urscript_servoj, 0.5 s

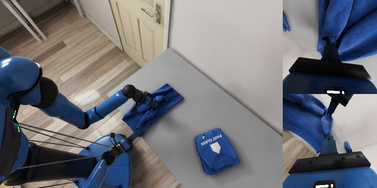R joints -60 -13 95 -93 -22 -151, 386 148 29, 78 61 -11, 32 -25 91, 3. L joints 21 -6 120 16 -82 28, 496 308 47, 58 -7 -81, -57 67 -47, 4. Torso joints 632. Base. Camera 479 -71 985, -6 44 -90, 99 -6 -9
servoj([-1.0466, -0.2298, 1.6602, -1.6271, -0.3832, -2.6332]) # right
rq_move(248) # right
servoj([0.3605, -0.0990, 2.0903, 0.2790, -1.4238, 0.4901]) # left
rq_move(244) # left
set_torso([0.632])
set_base([0.000, 0.000, 0.0000])

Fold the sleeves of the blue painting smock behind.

servoj([-1.0466, -0.2300, 1.6602, -1.6294, -0.3832, -2.6320]) # right
rq_move(255) # right
servoj([0.3752, -0.0404, 2.0178, 0.3037, -1.5051, 0.4656]) # left
rq_move(255) # left
